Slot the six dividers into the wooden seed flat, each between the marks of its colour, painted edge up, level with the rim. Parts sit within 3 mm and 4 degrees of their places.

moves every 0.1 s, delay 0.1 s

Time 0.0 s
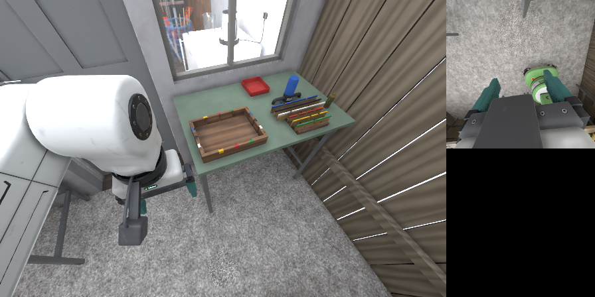C554 R472587285500600500594500534094e467541204 E480554

hold
B501500499
B504501495
B509502489
B514504483
B518505478
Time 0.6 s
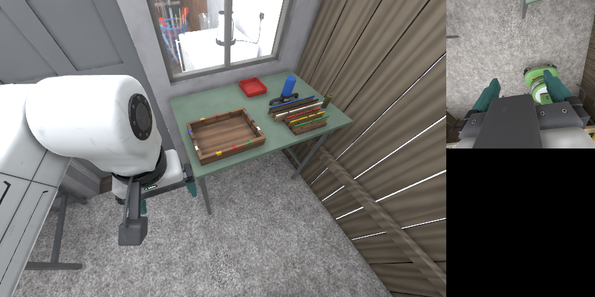C554 R472587286500600500594500534094e467541203 E480554

B522505474
B526506470
B529507465
B532507461
B535507457
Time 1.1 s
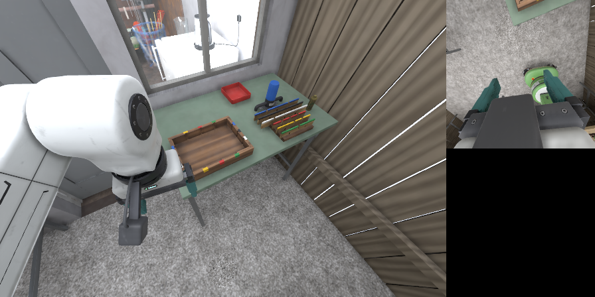C554 R472587286500600500594500534094e467541201 E480554

B538508455
B540509453
B541509451
B542509449
B542509449
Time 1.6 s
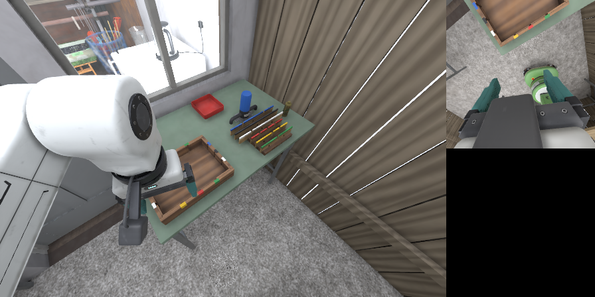C554 R472587286500600500594500534094e467541200 E480554

R500500500 B542509450
B541509451
B540509452
B538508454
B536508456
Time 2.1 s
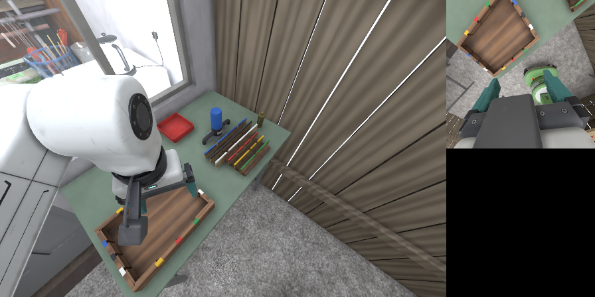C554 R472587286500600500594500534094e467541200 E480554

B534507459
B531507463
B527506467
B524506471
B520505477
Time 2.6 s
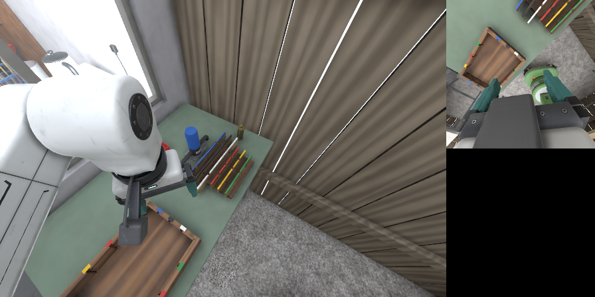C554 R472587285500600500594500534094e467541204 E480554

B515504482
B511503487
B507501492
hold
hold
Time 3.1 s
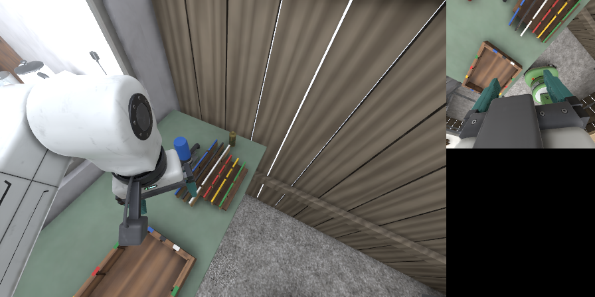C554 R472587285500600500594500534094e467541204 E480554

hold
hold
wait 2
E511503
E537511
E571521
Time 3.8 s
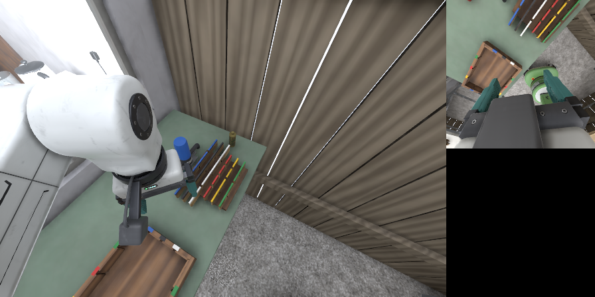C554 R472587286500600500594500533094e467541204 E481554

E602530
E622536
E625537
E611533
E582524
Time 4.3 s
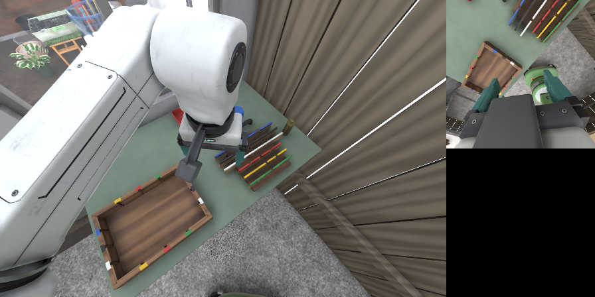C563 R504585296500600500597500476094e454539231 E514564

hold
hold
hold
hold
hold
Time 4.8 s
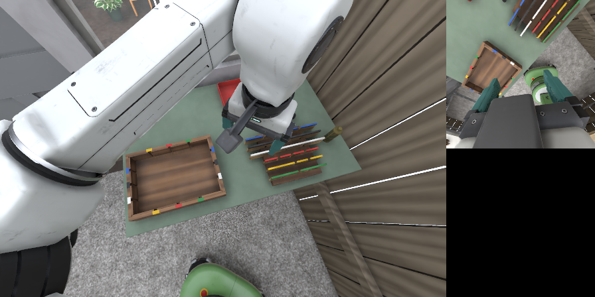C567 R516584295500600500590500456094e454538242 E527567

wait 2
R503503501500502500460
R508507502500504500460
R521516506500510500460
R534524510500517500500
R547531515500523500460
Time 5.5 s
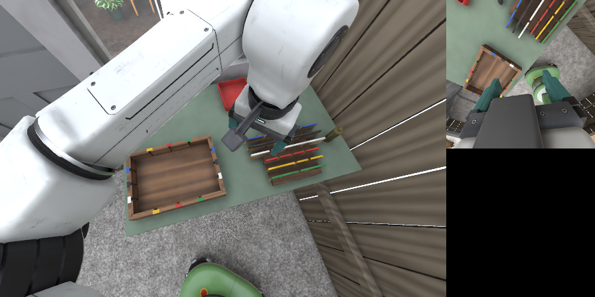C567 R520588296500600500586500450085e456540246 E527567

R555533517500525500460
R559534518501526500460e542512539
R559534517501527500464e544511536
R558534517500527500500e547512533
R555534517500525499500e547513528
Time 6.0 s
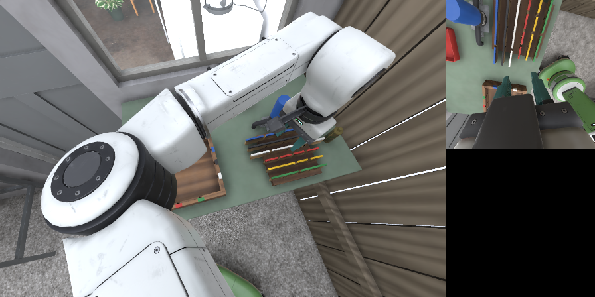C567 R550607306499600500552500414036e481549268 E527567

R544534514501521499500
R532533510501516499500
R518533506501509500500
R507534503501504500500
R501534501
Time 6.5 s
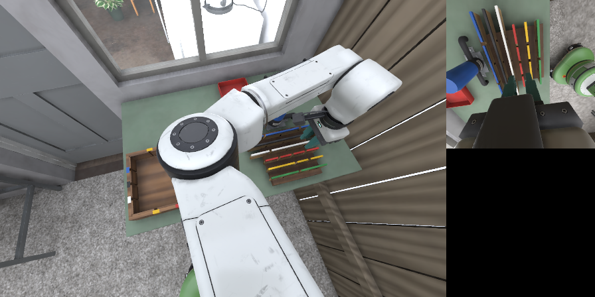C567 R568622311500600500525500403022e494555274 E527567

R500533500e505515496
R500531500e505513496
R500528500e504512496
R500520500
R500511500
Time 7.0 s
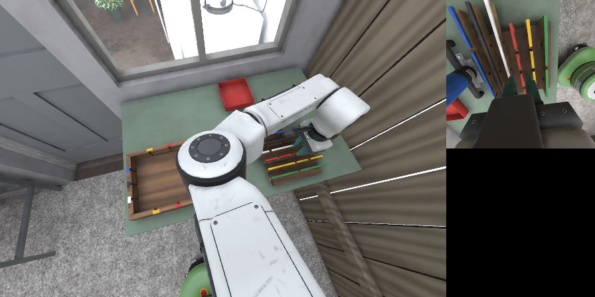C567 R568640311500600500524500403022e497563272 E527567

R500504500
hold
hold
R499502499
R498506499
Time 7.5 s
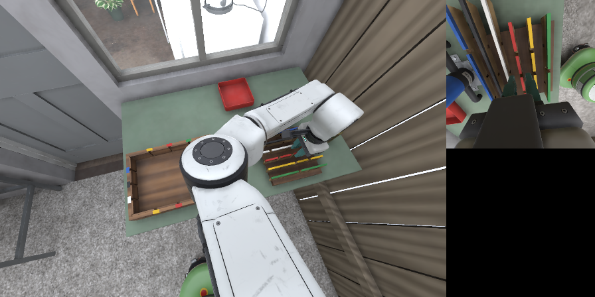C567 R568642311500600500524500403022e498564272 E527567

R497513499
R497518500
R499522500
R500521500499500500478
R500515500
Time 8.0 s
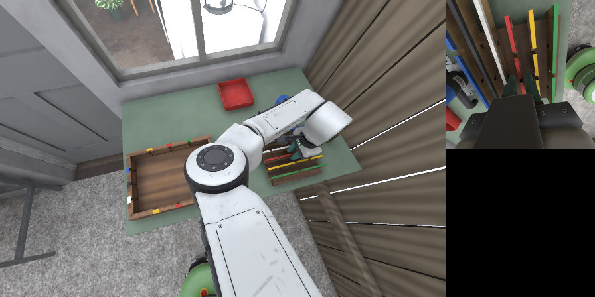C567 R567652311500600500524500403022e500569270 E527567

R500509500
hold
hold
hold
hold
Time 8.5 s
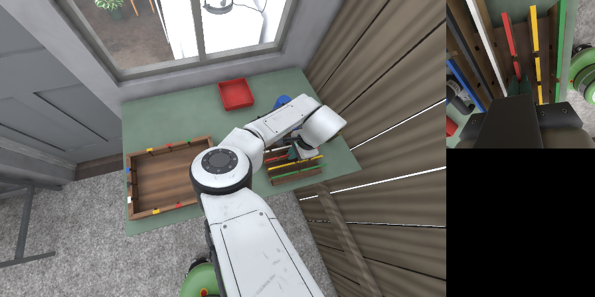C567 R567654311500600500524500403005e501570269 E527567

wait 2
R500495500
R500488500
R500473500e492485505
R500461500e490479507
R498460499500499500500e488480505
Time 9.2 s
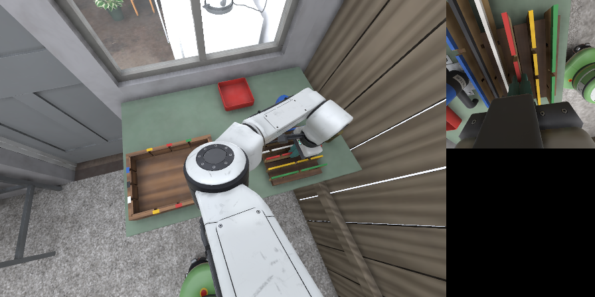C567 R567647311500600500524500403005e499568270 E527567

R493468498500496500500e487485501
R479481496500490500500
R464492494500484500500
R449499492500479500500
R440500490499476500500
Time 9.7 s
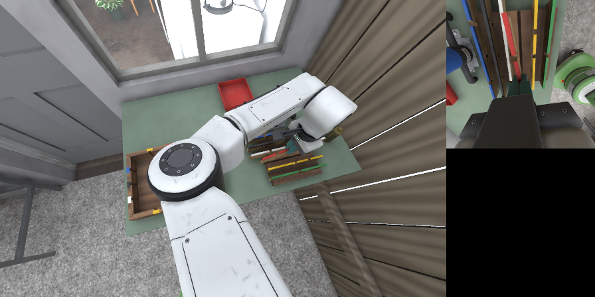C567 R556635309500600501541500409005e489562268 E527567

R436500489499474500500e455501464
R435500489500474500500e458499462
R435500490500474500500e461499459
R434500489499474500500e466500458
R434500489499474500500e470500458
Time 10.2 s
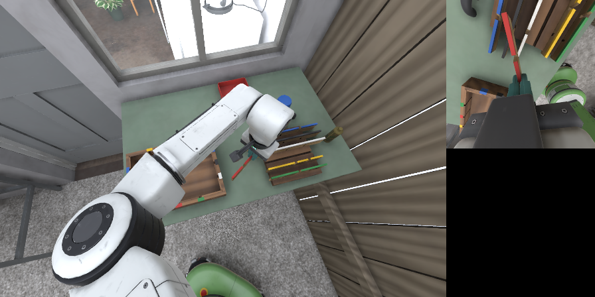C567 R523635304501600500577500437005e466562249 E527567

R435500489500474501500e474499459
R435500490500474501500e477498460
R435500490500474500500e481498462
R434500489500474500500
R435499489500475500500
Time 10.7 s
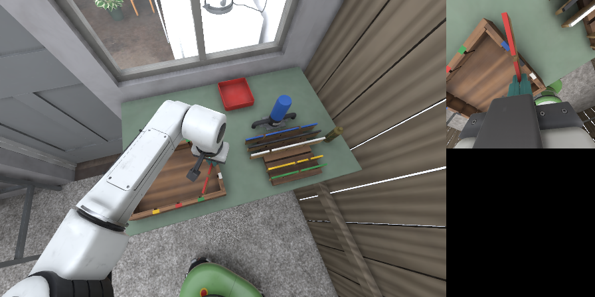C567 R485635297500600500599500484005e452562223 E527567

R437500489500475501500
R440500490500475501500
R451501492500479500500e495497484
R464502495500484500500
R480508497500491501500
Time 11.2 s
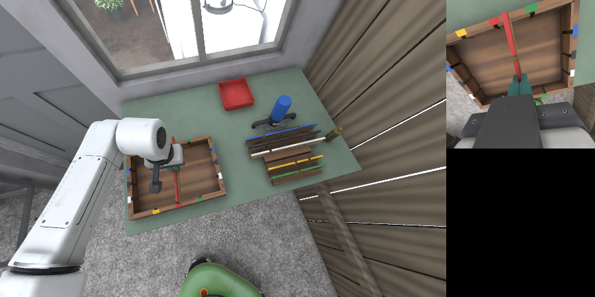C567 R458636293500600500597500523005e448561212 E527567

R493513499
R499512500500499500500
R501508500
hold
R500501500
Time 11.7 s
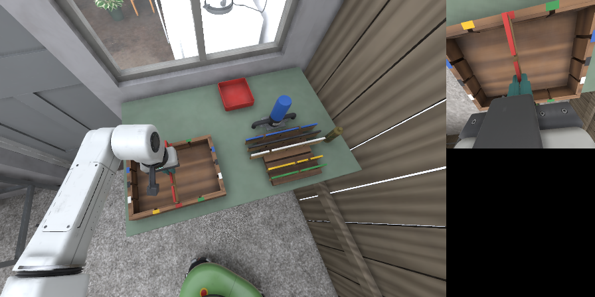C567 R456641292500600500596500527005e449564212 E527567

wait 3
R500501500
R500503500
R499505500
R499505500
R500505500
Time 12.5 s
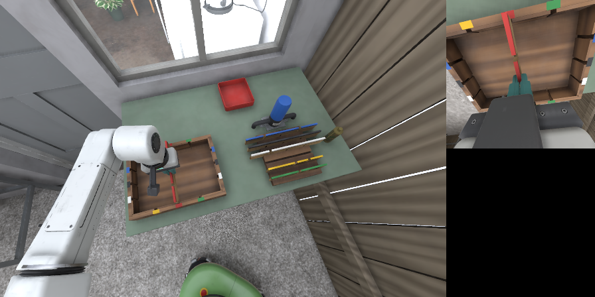C567 R456642292500600500596500526005e450565212 E527567

R501505500
R500506500
R500506500
R500506500
R500505500
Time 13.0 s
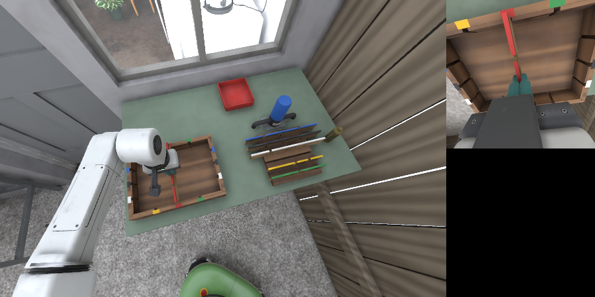C567 R456645292500600500596500526005e450566212 E527567

R500505500
R500505500
R500505500
R500505500
R500506500
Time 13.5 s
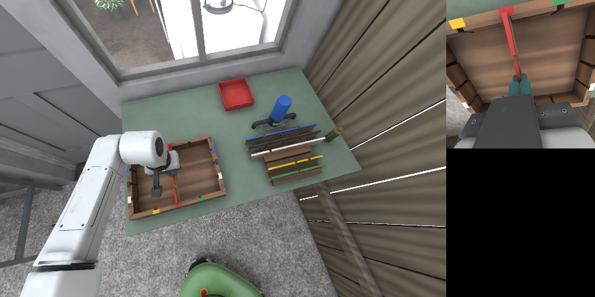C567 R456648292500600500596500526005e451568212 E527567

R500506500
R500505500
R500505500
R500506500
R500506500
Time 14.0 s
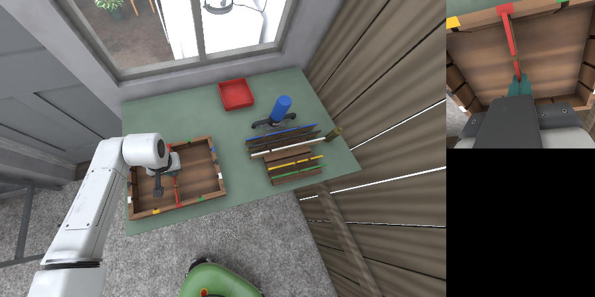C567 R456651292500600500596500526005e452569213 E527567

R500505500
R500505500
R500504500
R500503500
R500501500500501500517
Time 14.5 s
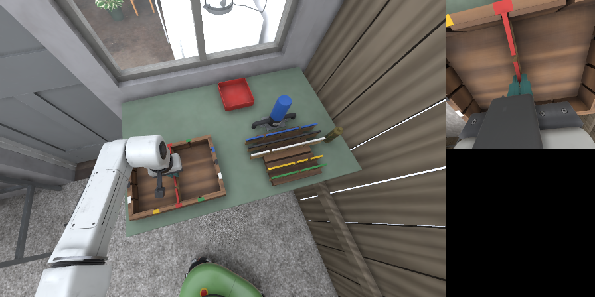C567 R456653292500600500596500526005e453570213 E527567

R500501500
R500500500500500500500
hold
hold
hold
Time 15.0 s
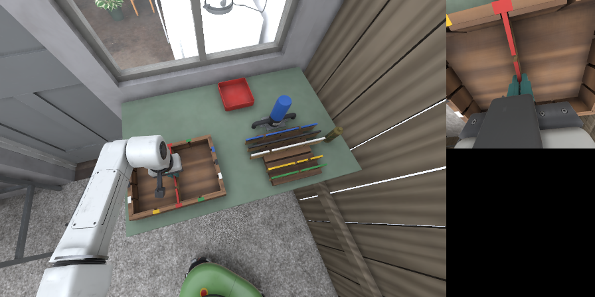C567 R456654292500600500597500526011e453571213 E527567

hold
hold
hold
hold
hold
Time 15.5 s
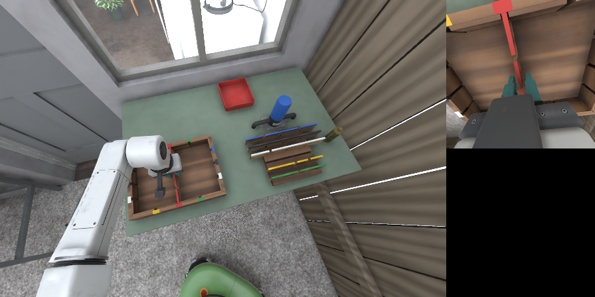C567 R456654292500600500597500526022e453571213 E527567

hold
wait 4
R500495500e497495501
R500488500e495491499
R500475500e492487497
R502465500500499500500e491484497
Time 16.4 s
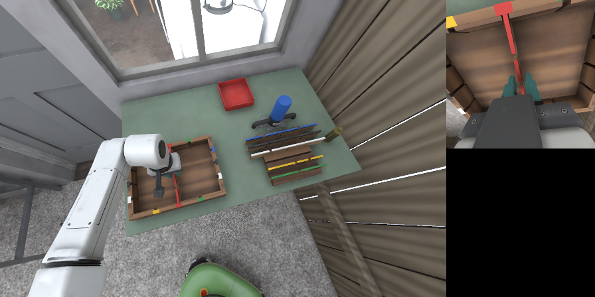C567 R456649292500600500597500526022e451567213 E527567

R509467503500495500500
R519477508500489500500
R534488515500482500500
R546495521499476500500
R555500524499472500500e516511532
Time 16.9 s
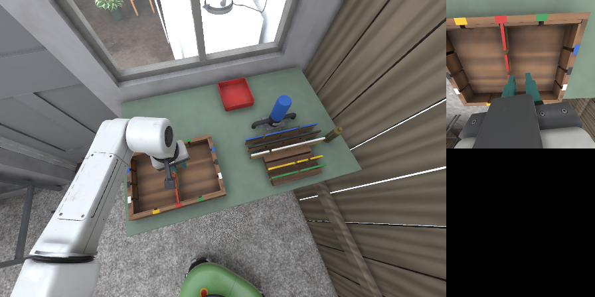C567 R466638297500600500590500544022e450565215 E527567

R558501526500471500500e519512535
R559500526500471500500e522512535
R559500526500470499500e525513536
R559500526500470500500e528512536
R559500526500470500500e532511537
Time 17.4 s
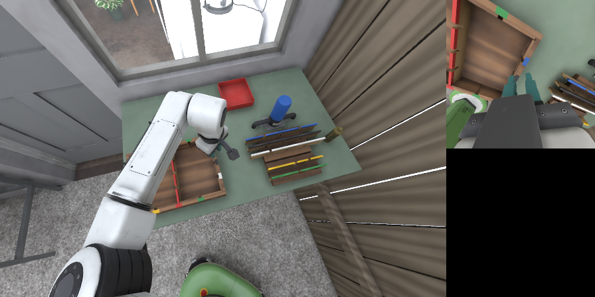C567 R499638312500600499551500586022e464572237 E527567

R559500526500471500500e534508537
R558500525500471500500e537507536
R558501526501471500500e540506535
R558503525501471500500e542504533
R551508522501473500500
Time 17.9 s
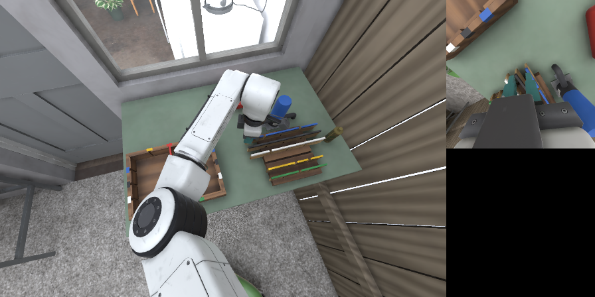C567 R529639325500600499501501600022e484575256 E527567

R543511519500476500500
R528511513500484500500
R515508507501491500500
hold
hold
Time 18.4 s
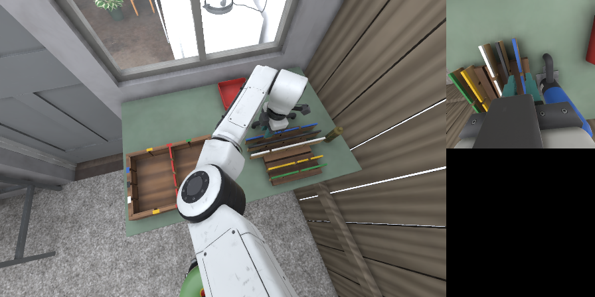C567 R543643331500600500476500597022e496577263 E527567

hold
R500502500
R500505500
R499512500
R499518500
R500521500
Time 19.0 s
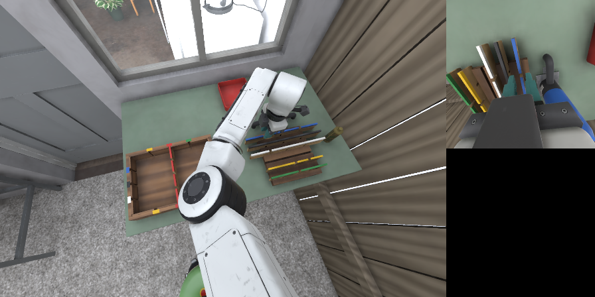C567 R542647331500600500476500597022e497578262 E527567

R500520500500499500478
R500514500
R500508500e501500500
R500503500
hold
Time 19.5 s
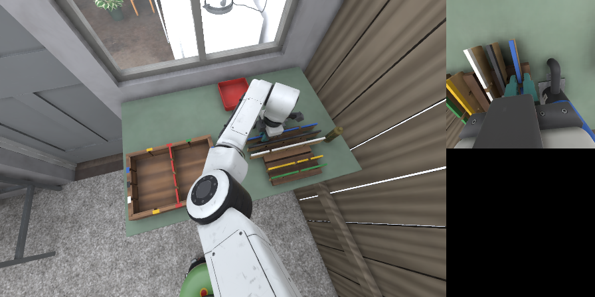C567 R542654331500600500475500597011e499580262 E527567

hold
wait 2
R500496500
R500488500
R500473500
R499461500
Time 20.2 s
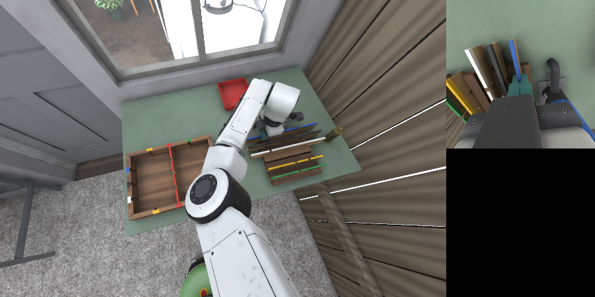C567 R542651331500600500475500597005e498579262 E527567

R497459499e487486504
R493467497e485487501
R480481494
R466493490
R451499487
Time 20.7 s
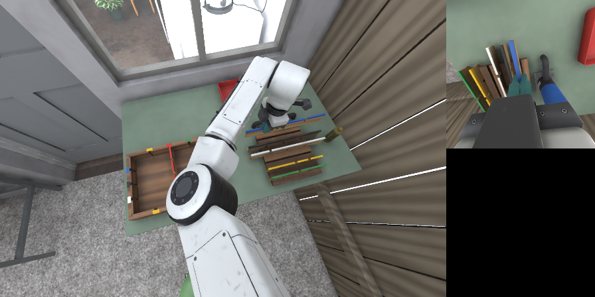C567 R538636330500600500475500597005e491574262 E527567

R442500484e464503470
R437500482e463501467
R436500481e467500467
R436499482e470499467
R436500482e473497468
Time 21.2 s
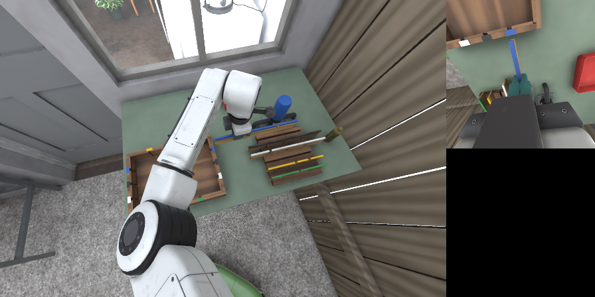C567 R506635321500600500475500597005e471576243 E527567

R436500482500499500500e475496469
R437500482e478495471
R437500482e480494473
R436499483e483493476
R436499482e485492478
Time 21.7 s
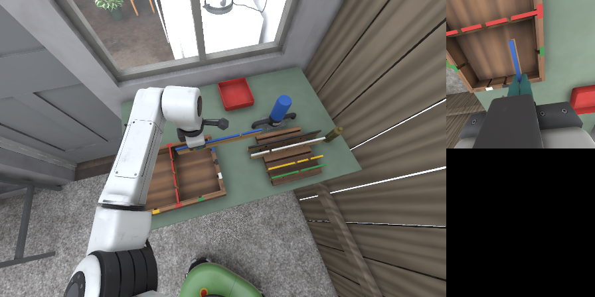C567 R473635311500600500474500597005e460573228 E527567

R437500482e486491481
R438500483e488490484
R441500484e490490488
R452500486500499500500
R466502490
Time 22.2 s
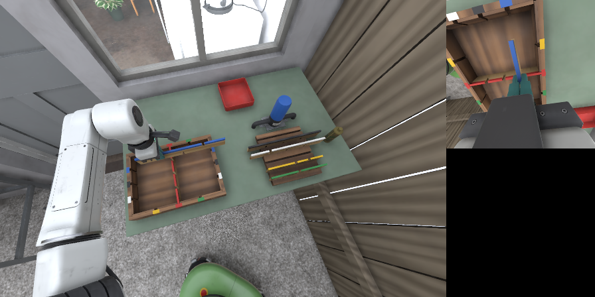C567 R441636302500600500474500597005e454568221 E527567

R481508495
R492513498
R499512500
R501508500
hold
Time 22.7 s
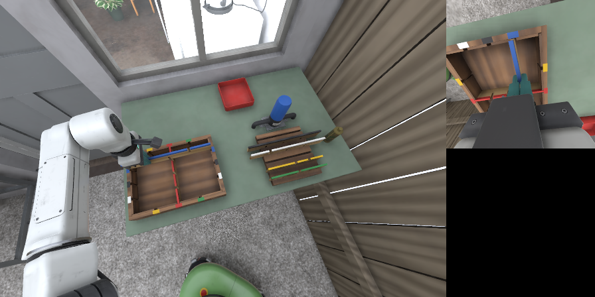C567 R434640300500600500474500596005e455569221 E527567

hold
hold
R500500500
R500502500
R500504500
R500505500
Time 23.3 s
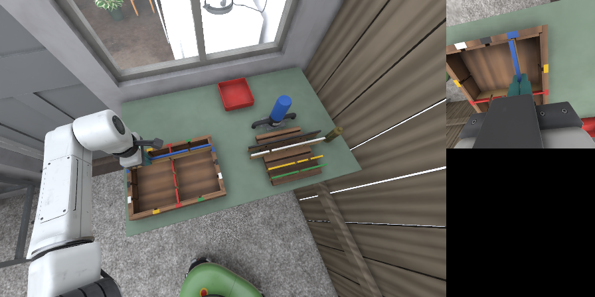C567 R434642300500600500473500596005e455570221 E527567

R500505500
R500506500
R500506500
R500505500
R500505500
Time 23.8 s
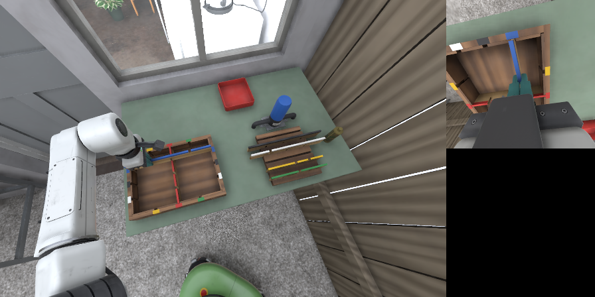C567 R434644300500600500473500596005e456571222 E527567

R500505500
R500505500
R500505500
R500506500
R500506500
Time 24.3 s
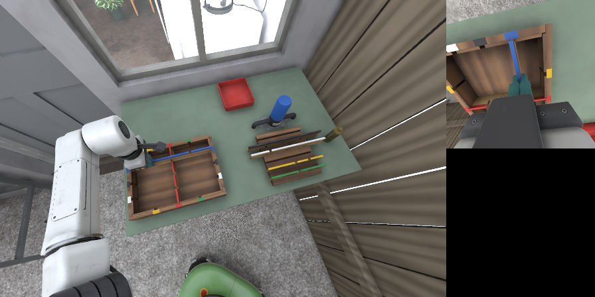C567 R434648300500600500474500596005e457572222 E527567

R500505500
R501505500
R501505500
R500505500
R500505500
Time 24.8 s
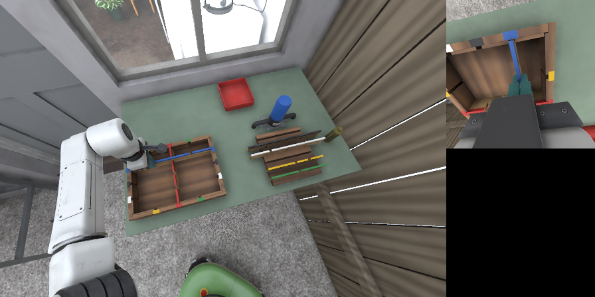C567 R434650300500600500474500596005e458573223 E527567

R500506500
R500506500
R500505500
R500504500
R500503500
